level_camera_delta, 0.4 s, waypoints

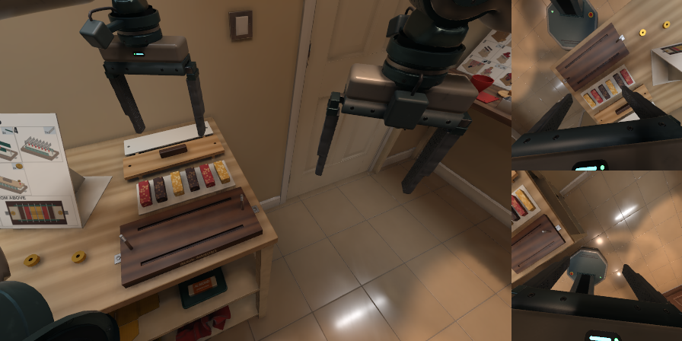R 178 280 264, 0 100 0, 96 0 -29, 128. L -178 283 402, 0 100 -1, -100 0 7, 120. Base. Camera 562, 0 72 70, 100 0 0

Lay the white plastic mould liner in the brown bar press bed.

R500500500500500500500 L464552592501432501494 B500500500
